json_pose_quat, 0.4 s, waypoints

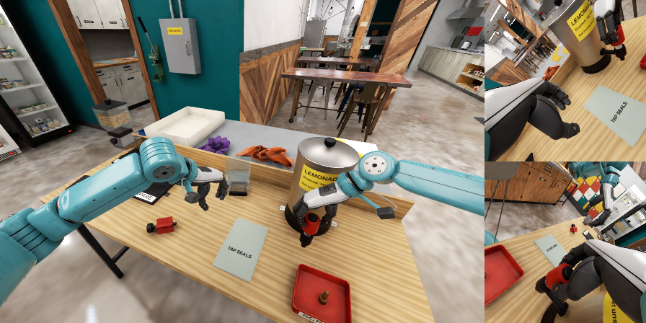R 508 -101 968, 0 1 -100, -3 100 1, 35, tips 14 21 124, 24 71 125, 7 71 126. L 488 182 1009, 0 1 -100, -90 43 0, 40, tips 15 -19 124, 24 -74 125, 7 -74 125. Base. Camera 143 19 1411, 80 18 -58, 22 -98 0
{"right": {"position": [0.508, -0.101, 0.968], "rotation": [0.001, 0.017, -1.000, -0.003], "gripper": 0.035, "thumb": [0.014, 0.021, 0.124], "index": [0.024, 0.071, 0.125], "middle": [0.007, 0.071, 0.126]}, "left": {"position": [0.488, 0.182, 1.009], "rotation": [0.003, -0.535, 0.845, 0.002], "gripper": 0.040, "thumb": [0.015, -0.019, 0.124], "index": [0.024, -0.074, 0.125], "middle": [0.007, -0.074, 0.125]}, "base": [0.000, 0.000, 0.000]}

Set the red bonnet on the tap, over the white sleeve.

{"right": {"position": [0.508, -0.101, 0.945], "gripper": 0.020, "thumb": [0.015, 0.040, 0.120], "index": [0.023, 0.061, 0.123], "middle": [0.007, 0.062, 0.123]}, "left": {"middle": [0.007, -0.075, 0.125]}}
